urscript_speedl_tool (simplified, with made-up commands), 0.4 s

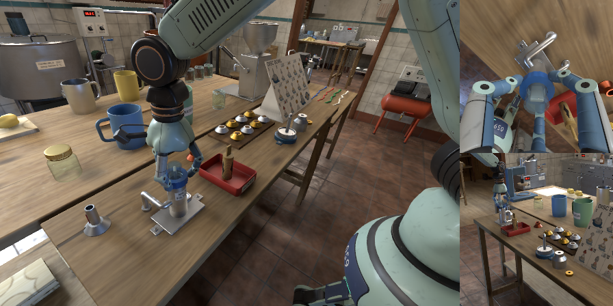R -106 328 377, 0 100 -1, 22 1 98, 52, tips 0 -33 146, 33 11 146, -25 23 146. Base. Camera 457, 3 56 83, 100 -6 0

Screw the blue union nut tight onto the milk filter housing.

speedl(in_tool([-0.001, 0.000, 0.000, 0.00, 0.00, -0.19]), a=5)
rq_move(190)
set_thumb([0.000, 0.000, 0.000])
set_index([-0.006, 0.007, -0.002])
set_middle([-0.006, -0.012, 0.000])
set_base([0.000, 0.000, 0.000])
